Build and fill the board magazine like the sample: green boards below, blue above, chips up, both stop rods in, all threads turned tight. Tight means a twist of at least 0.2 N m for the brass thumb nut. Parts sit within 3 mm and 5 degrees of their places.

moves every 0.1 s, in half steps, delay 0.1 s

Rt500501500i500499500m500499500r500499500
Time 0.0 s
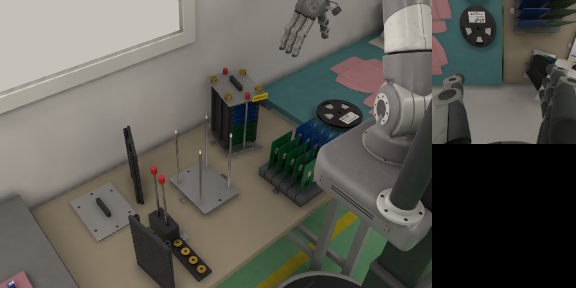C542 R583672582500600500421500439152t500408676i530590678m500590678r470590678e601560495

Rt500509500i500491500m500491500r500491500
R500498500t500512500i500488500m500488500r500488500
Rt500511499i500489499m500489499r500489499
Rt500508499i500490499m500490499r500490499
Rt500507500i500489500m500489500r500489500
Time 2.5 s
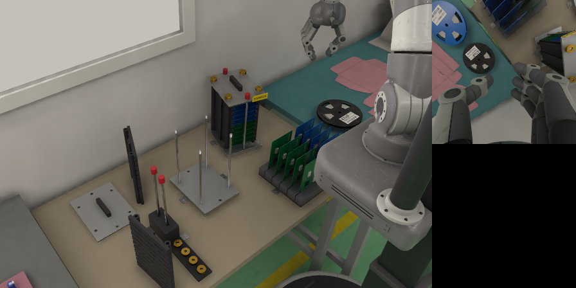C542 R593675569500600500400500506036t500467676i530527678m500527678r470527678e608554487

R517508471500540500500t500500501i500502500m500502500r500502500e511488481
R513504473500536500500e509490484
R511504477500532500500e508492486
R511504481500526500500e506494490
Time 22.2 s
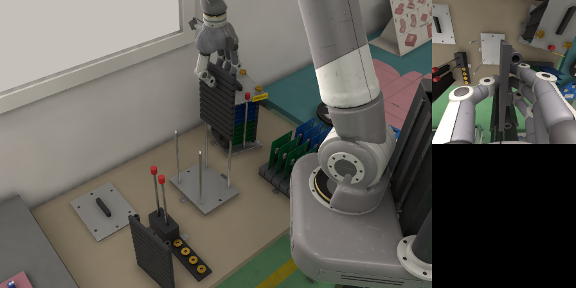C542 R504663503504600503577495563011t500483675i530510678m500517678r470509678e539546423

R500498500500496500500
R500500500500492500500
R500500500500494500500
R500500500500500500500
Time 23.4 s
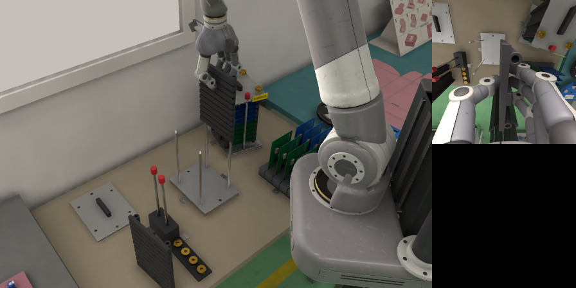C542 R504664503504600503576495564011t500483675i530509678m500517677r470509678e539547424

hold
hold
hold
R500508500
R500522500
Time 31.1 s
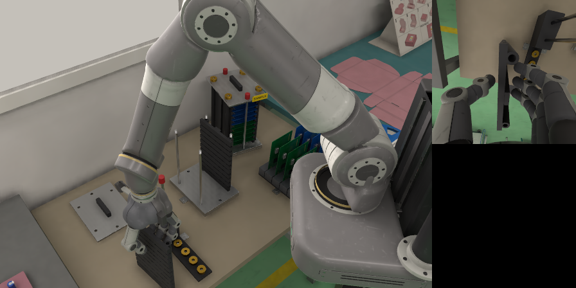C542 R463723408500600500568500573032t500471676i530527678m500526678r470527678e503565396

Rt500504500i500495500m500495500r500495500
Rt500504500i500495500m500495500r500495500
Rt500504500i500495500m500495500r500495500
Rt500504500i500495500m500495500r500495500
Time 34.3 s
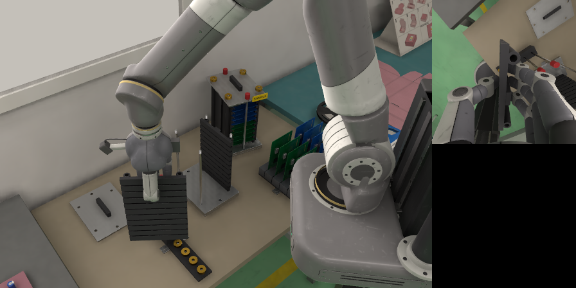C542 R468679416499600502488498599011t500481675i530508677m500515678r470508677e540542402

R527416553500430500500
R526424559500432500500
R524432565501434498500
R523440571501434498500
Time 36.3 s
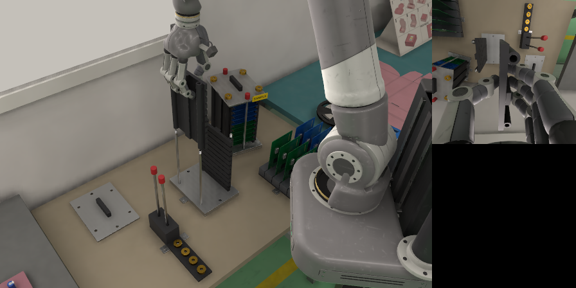C542 R484658486497600497424495436011t500481675i530508677m500515678r470508677e543544421

hold
hold
hold
hold
R501498498
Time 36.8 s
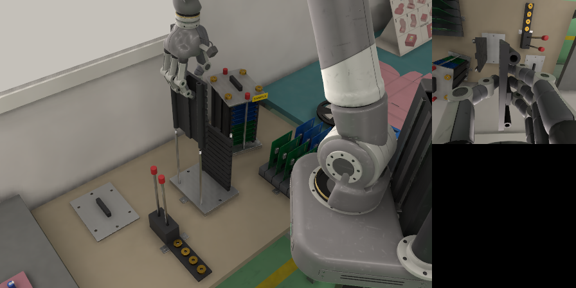C542 R484658486497600497424495436011t500481675i530508677m500515678r470508677e543544421

R501500498
R499502497
R498502499499500502500
R500502500
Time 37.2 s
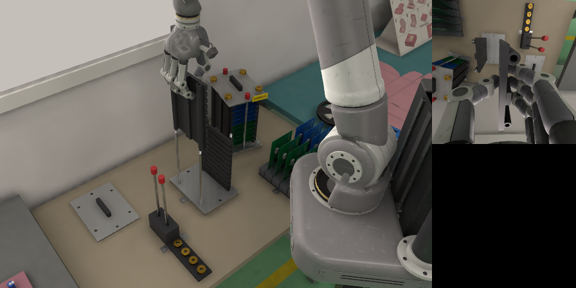C542 R484658486496600497424495436011t500481675i530508677m500515678r470508677e543544421

R500500500t500519492i500491496m500485493
R501500498500502500500
hold
hold
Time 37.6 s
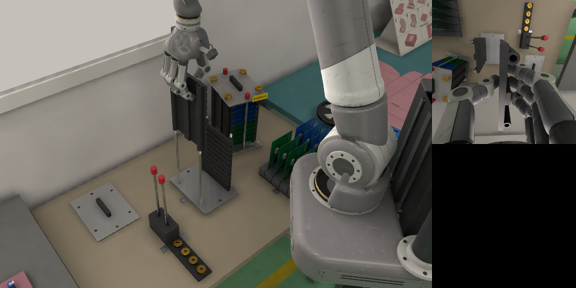C542 R484659486496600496423494436010t500481675i530508677m500515678r470508677e543544421

hold
hold
R500496500499500502500
hold
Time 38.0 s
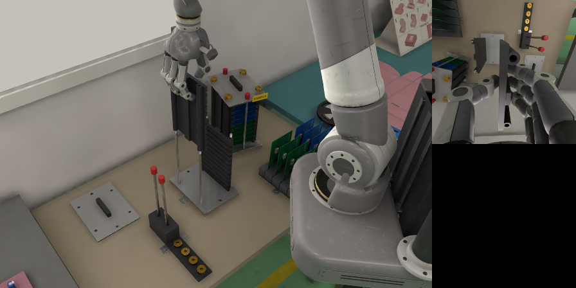C542 R484659486496600496423494436010t500481675i530508677m500515678r470508677e543544421

hold
R500500500
hold
R500502500
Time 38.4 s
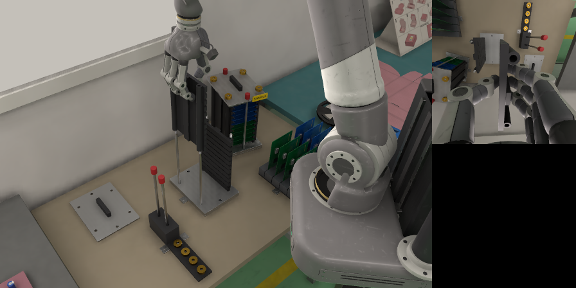C542 R484659486495600496423494436010t500481675i530508677m500515678r470508677e543544421

R500502500
R501504498
R501506498
hold
R501506498
hold
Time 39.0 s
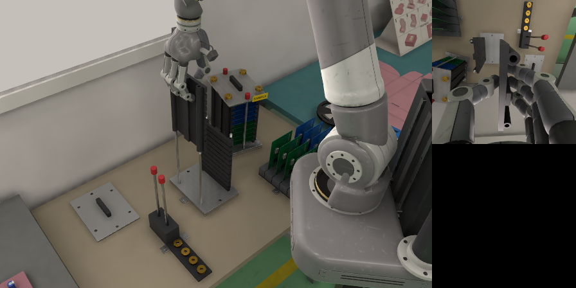C542 R484660486495600496423494436010t500481675i530508677m500515677r470508677e543545422

hold
R501504498
R501502498
R501498498
R501494498
R500492500
R500492500
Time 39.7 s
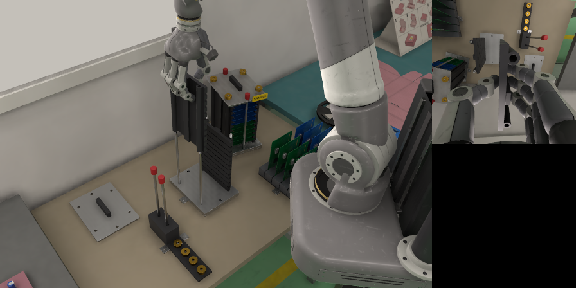C542 R484660486495600496423494436010t500481675i530508677m500515677r470508677e543545421

hold
hold
R500496500
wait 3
R500498500501498498500i500492497m500484493r500492497
hold
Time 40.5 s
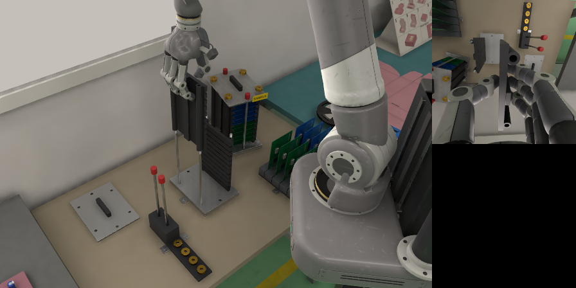C542 R484659486495600496423494436010t500481675i530508677m500515677r470508677e543544421

hold
hold
hold
hold
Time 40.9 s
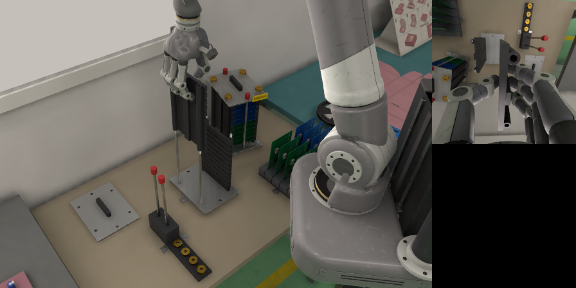C542 R484659486496600496424494436010t500481675i530508678m500515677r470508677e543544421

hold
R502498501501500498500
hold
hold
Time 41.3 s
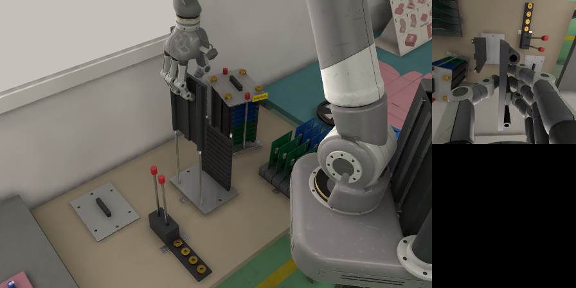C542 R484659486496600496424495436010t500481675i530508678m500515677r470508677e543545421

R501498498500502500500
hold
R500500500
R500502500
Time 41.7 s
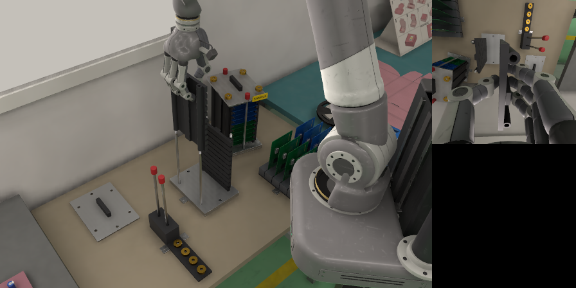C542 R484659486497600497423495436010t500481675i530508678m500515677r470508677e543545421

R500502500
R501504498
R501506498
hold
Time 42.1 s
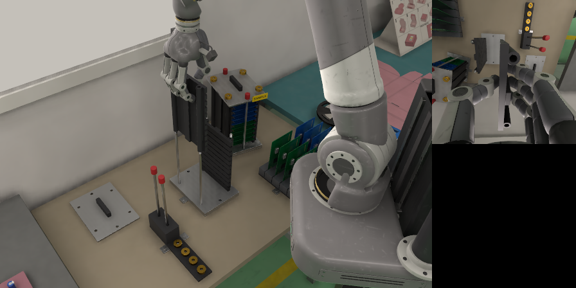C542 R484661486497600497423495436010t500481675i530508678m500515677r470508677e542545422

hold
hold
R500502500
R500506500
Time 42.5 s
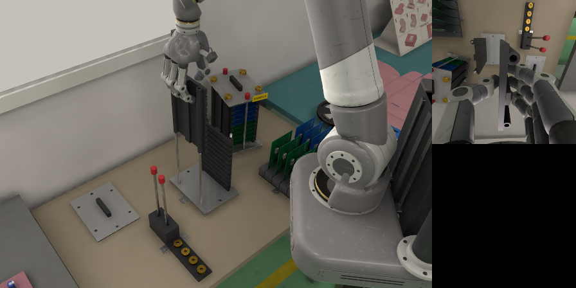C542 R484661486497600497423495436010t500481675i530508678m500515677r470508677e542545422

R500504500500496500500
R502500501500494500500
R503500499500500500500m500483492
R501500498500504500500
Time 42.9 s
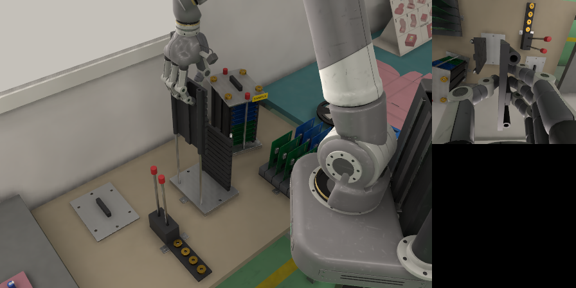C542 R484663486497600496424495435010t500481675i530508678m500515677r470508677e542545422

R500498500500506500500
R500498500500506500500
R500498500500502500500
R501498498500496500500
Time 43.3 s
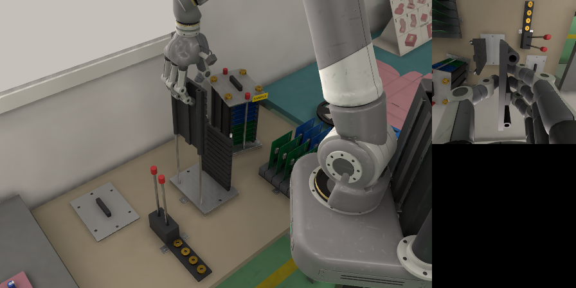C542 R484663486497600496422495438010t500481675i530508678m500515677r470508678e541545422

R501498498500492500500
R500500500501494498500
R500500500501500498500
R500498500500504500500
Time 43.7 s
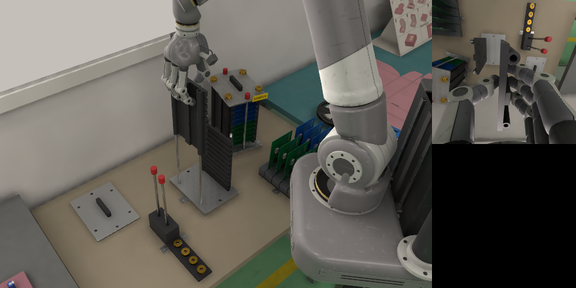C542 R484663486497600497424496435010t500481675i530508678m500515677r470508677e541545423

R501498498500506500500
R503498499500506500500
R500498500500500500500
R500500500500496500500
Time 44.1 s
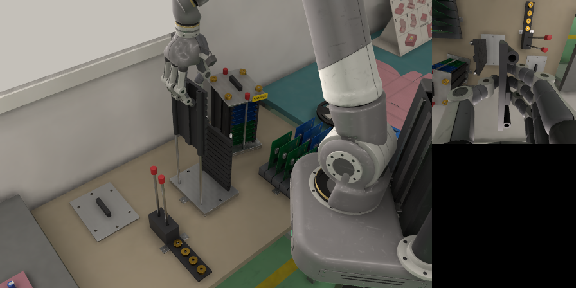C542 R484664486497600497422496437010t500481675i530508678m500515677r470508678e541545422

R500502500
R500502500
hold
hold
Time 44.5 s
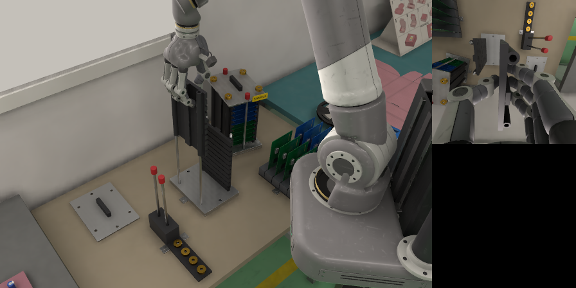C542 R484664486497600496423496436010t500481675i530508678m500515677r470508677e541546423

hold
R501508498
R501522498
R500546500
R500566500
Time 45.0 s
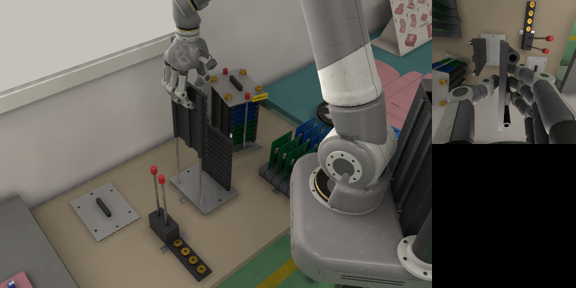C542 R484667486497600497423496436010t500481675i530508678m500515677r470508677e540546424

R500582500
R500592500
R502596501
R500598500
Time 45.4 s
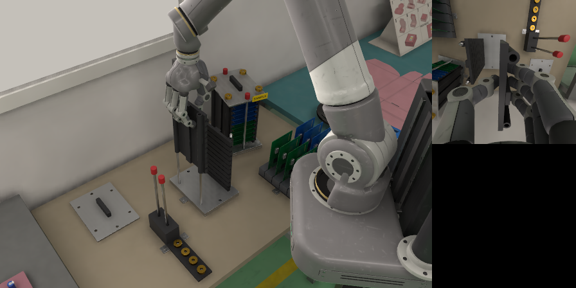C542 R484685486498600496423496436010t500481675i530508678m500515677r470508677e532551430

R500598500
R502596501
R500588500
R500576500
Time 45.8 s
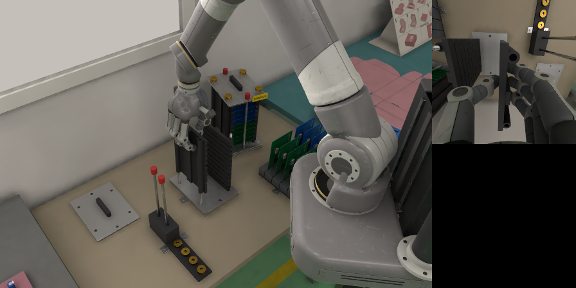C542 R484707486498600496423496436010t500481675i530508678m500515677r470508677e523561440

R502550501
R500524500
hold
hold
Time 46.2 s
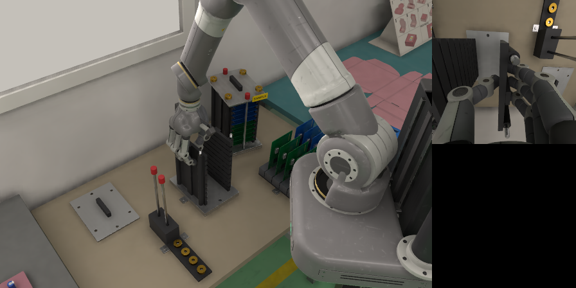C542 R484719486497600496423496436010t500481675i530508678m500515677r470508677e519568446

hold
R502502501t500510496i500496498m500491496r500497498
Rt500499500i500499500m500499500r500499500
Rt500498500i500501500m500501500r500501500
